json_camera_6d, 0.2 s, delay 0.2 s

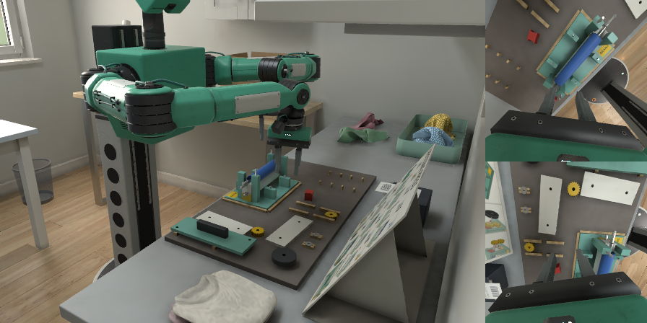R 123 22 1061, -2 93 36, -96 -12 26, 40. L 87 -80 1232, -1 93 36, -100 -2 3, 39. Base. Camera 546, 1 -93 -36
{"right": {"position": [0.123, 0.022, 1.061], "rotation": [-0.283, 0.343, -0.896, -0.959, -0.119, 0.258], "gripper": 0.040}, "left": {"position": [0.087, -0.080, 1.232], "rotation": [-0.033, 0.364, -0.931, -0.999, -0.019, 0.028], "gripper": 0.039}, "base": [0.000, 0.000, 0.000]}

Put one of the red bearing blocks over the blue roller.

{"right": {"position": [0.172, 0.033, 1.126], "rotation": [-0.283, 0.344, -0.895, -0.959, -0.115, 0.259], "gripper": 0.040}, "left": {"position": [0.113, -0.091, 1.306], "rotation": [0.610, 0.291, -0.737, -0.793, 0.212, -0.572], "gripper": 0.039}, "base": [0.000, 0.000, 0.000]}
